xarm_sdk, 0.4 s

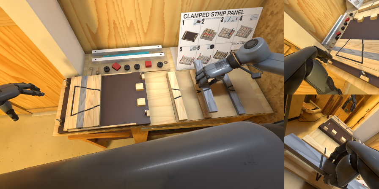R 384 -384 111, -1 5 -100, 11 99 5, 33, tips 17 22 123, 26 72 125, 6 72 124, -15 71 121. L 400 378 188, 1 0 -100, -78 62 -1, 96, tips 17 13 122, 29 -106 123, 6 -107 125, -18 -107 121. Base. Head -12 63. Camera 112 -13 673, 44 -9 -89, -21 -98 0
right.set_servo_cartesian([384.3, -383.8, 111.4, 177.2, -0.7, 173.9])
right.set_gripper_position(293)
right.move_thumb(17.1, 22.1, 123.2)
right.move_index(25.8, 71.8, 124.9)
right.move_middle(5.6, 71.7, 124.5)
right.move_ring(-14.8, 71.5, 120.8)
left.set_servo_cartesian([400.4, 378.3, 188.4, -179.6, 0.4, -128.3])
left.set_gripper_position(850)
left.move_thumb(16.9, 12.6, 122.0)
left.move_index(29.1, -106.0, 123.5)
left.move_middle(5.6, -106.9, 124.6)
left.move_ring(-18.0, -107.0, 121.0)
base.move(0.0, 0.0, 0.0)
head.move(-12.0, 63.2)

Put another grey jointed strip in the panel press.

right.set_servo_cartesian([398.7, -266.0, 111.6, 176.7, -0.5, 173.9])
right.set_gripper_position(162)
right.move_thumb(17.9, 37.1, 119.7)
right.move_index(24.9, 63.6, 123.4)
right.move_middle(5.6, 67.2, 123.3)
right.move_ring(-14.8, 68.8, 120.2)
left.set_servo_cartesian([400.3, 378.1, 188.5, -179.5, 0.4, -128.3])
base.move(-0.1, 0.0, 0.0)
head.move(-12.1, 63.0)
